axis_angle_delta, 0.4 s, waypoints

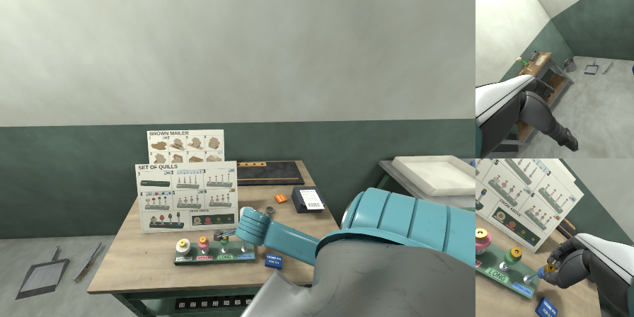R 306 -328 977, 0 0 -100, 65 -76 0, 16, tips 15 31 124, 25 63 125, 6 62 125. L 330 461 1231, 1 0 -100, -87 -50 -1, 96, tips 15 12 123, 21 -106 124, 4 -106 125. Base. Head -46 36. Camera 87 -62 1541, 56 -58 -59, -72 -70 0

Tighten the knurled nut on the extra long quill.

right position: 0.1 0.0 0.0; rotation: 0.00 0.00 1.00 35.2; gripper: 2.2; thumb: 0.0 -0.2 0.0; index: 0.0 0.4 0.0; middle: 0.0 0.3 0.0
left position: 0.0 0.0 0.0
base: 0.0 0.0 0.0
head: 0.1 0.0
